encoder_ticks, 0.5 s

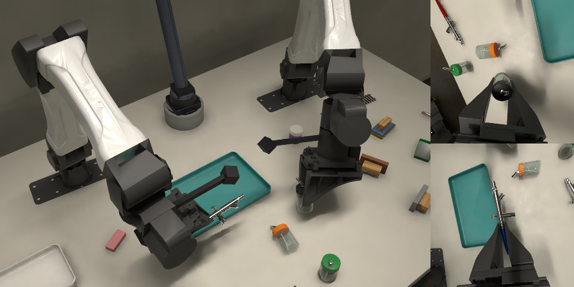R joints 10 15 104 65 62 97, 360 -130 89, -14 45 -88, 99 6 -12, 10. L joints 27 10 113 33 86 90, 391 70 60, 33 -24 -91, -82 41 -40, 32. Camera 775 -341 739, -62 35 -70, 49 87 -1
2158,2220,3230,2786,2757,3154,10,2355,2159,3339,2425,3031,3077,32

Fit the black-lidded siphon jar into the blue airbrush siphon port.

2158,2220,3229,2786,2757,3154,0,2435,2112,3474,2137,3141,3165,22
